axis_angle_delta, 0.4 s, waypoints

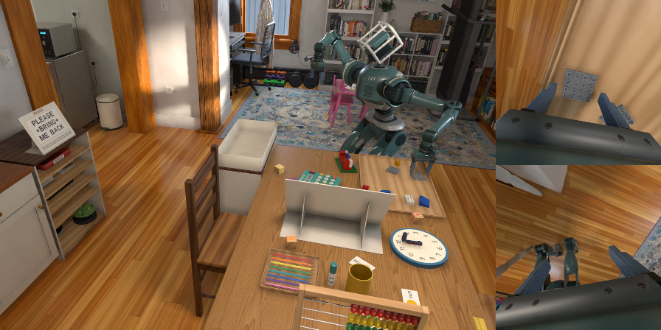R 321 -266 1054, 0 0 -100, 0 -100 0, 110. L 159 633 784, -1 0 -100, 94 -35 -1, 78. Base. Camera 1613 1900 1768, -30 -82 -49, -94 34 1

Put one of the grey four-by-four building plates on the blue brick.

left position: 0.0 0.1 -2.4; rotation: 0.06 0.03 1.00 0.5
base: 0.0 0.0 0.0
